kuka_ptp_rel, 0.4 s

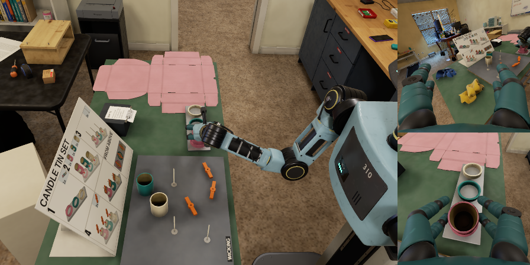R joints 15 -5 3 103 -55 -94 148, 491 -403 74, 18 -77 -61, -97 -22 0, 48, tips 19 -32 131, 19 32 131, -19 33 131, -19 -33 131. L joints -9 11 55 144 -89 85 -137, 381 309 286, 82 -55 -16, -58 -78 -24, 112, tips 19 66 131, 19 -66 131, -19 -66 131, -19 66 131. Torso joints 712. Base. Camera 557 478 920, -5 -71 -70, -100 3 5

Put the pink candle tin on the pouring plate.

R: PTP_REL {A1 -0.02, A2 0.00, A3 -0.01, A4 0.06, A5 -0.01, A6 -0.02, A7 -0.02}
R: GRIP(65.4)
R: SET_thumb({thumb_x 0.0, thumb_y -8.7, thumb_z 0.0})
R: SET_index({index_x 0.0, index_y 8.8, index_z 0.0})
R: SET_middle({middle_x 0.0, middle_y 14.0, middle_z 3.3})
R: SET_ring({ring_x 0.0, ring_y -14.3, ring_z 2.4})
L: PTP_REL {A1 0.00, A2 0.00, A3 0.05, A4 0.01, A5 0.04, A6 0.02, A7 0.01}
